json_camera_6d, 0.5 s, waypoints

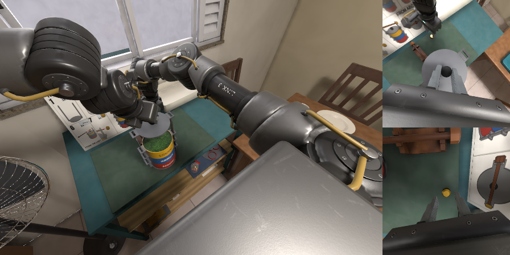R -191 -59 781, 0 65 76, -75 -51 43, 40. L -135 -28 476, 12 19 97, 97 18 -15, 25. Base. Camera 620, 0 -65 -76
{"right": {"position": [-0.191, -0.059, 0.781], "rotation": [-0.667, 0.565, -0.486, -0.745, -0.510, 0.430], "gripper": 0.040}, "left": {"position": [-0.135, -0.028, 0.476], "rotation": [0.200, -0.966, 0.164, 0.973, 0.176, -0.153], "gripper": 0.025}, "base": [0.000, 0.000, 0.000]}

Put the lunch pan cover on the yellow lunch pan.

{"right": {"position": [-0.191, -0.059, 0.781], "rotation": [-0.669, 0.563, -0.486, -0.744, -0.511, 0.431], "gripper": 0.040}, "left": {"position": [-0.134, 0.001, 0.508], "rotation": [0.204, -0.965, 0.166, 0.973, 0.180, -0.146], "gripper": 0.000}, "base": [0.000, 0.000, 0.000]}
